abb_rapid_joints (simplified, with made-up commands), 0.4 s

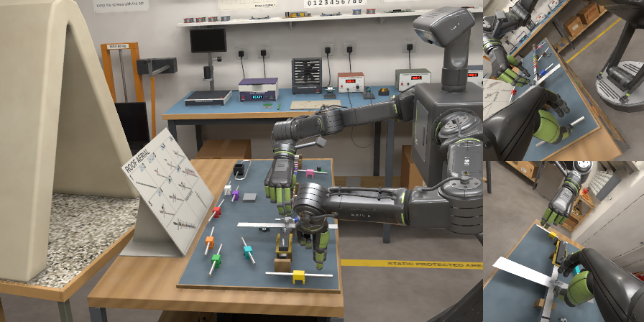R joints 77 9 -77 81 86 -60 -13, 471 131 110, -4 5 -100, 17 98 4, 26, tips 15 26 124, 24 67 126, 7 68 126, -10 40 66, -22 39 59. L joints 63 79 -70 99 120 -74 -77, 382 343 72, 0 0 -100, 0 100 0, 22, tips 15 -28 125, 24 -65 125, 6 -65 126, -10 -40 66, -21 -39 60. Torso joints 411. Base. Camera 378 1431 683, 15 -94 -31, -99 -14 -5
T_ROB_R: MoveAbsJ [77.1,9.2,-76.8,80.5,86.1,-60.3,-12.7], v10, fine, tool0;
T_ROB_R: g_MoveTo 26.1;
T_ROB_R: Set_thumb [14.9,26.3,124.5];
T_ROB_R: Set_index [23.9,67.3,125.5];
T_ROB_R: Set_middle [6.8,67.6,125.6];
T_ROB_R: Set_ring [-9.6,39.9,66.0];
T_ROB_R: Set_little [-21.6,39.4,59.1];
T_ROB_L: MoveAbsJ [63.4,78.8,-70.2,99.5,120.2,-73.6,-77.1], v10, fine, tool0;
T_ROB_L: g_MoveTo 21.6;
T_ROB_L: Set_thumb [14.8,-28.4,124.8];
T_ROB_L: Set_index [23.9,-64.9,125.5];
T_ROB_L: Set_middle [6.2,-65.0,125.8];
T_ROB_L: Set_ring [-10.2,-40.2,65.6];
T_ROB_L: Set_little [-21.3,-39.1,59.8];
Set_torso [410.5];
Set_base [0.0,0.0,0.0];

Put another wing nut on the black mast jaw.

T_ROB_R: MoveAbsJ [76.0,20.8,-76.0,96.3,85.6,-61.2,-7.9], v200, fine, tool0;
T_ROB_R: g_MoveTo 31.5;
T_ROB_R: Set_thumb [14.9,23.5,124.4];
T_ROB_R: Set_index [23.9,69.9,125.5];
T_ROB_R: Set_middle [6.7,70.2,125.6];
T_ROB_R: Set_ring [-9.6,39.8,66.0];
T_ROB_R: Set_little [-21.4,39.5,59.2];
T_ROB_L: MoveAbsJ [70.1,70.6,-68.1,99.3,117.7,-78.4,-67.3], v200, fine, tool0;
T_ROB_L: g_MoveTo 24.3;
T_ROB_L: Set_thumb [14.8,-26.7,124.8];
T_ROB_L: Set_index [23.9,-66.5,125.5];
T_ROB_L: Set_middle [6.2,-66.6,125.8];
T_ROB_L: Set_ring [-10.4,-40.4,65.6];
T_ROB_L: Set_little [-20.8,-39.1,59.0];
Set_base [0.0,-0.1,0.0];
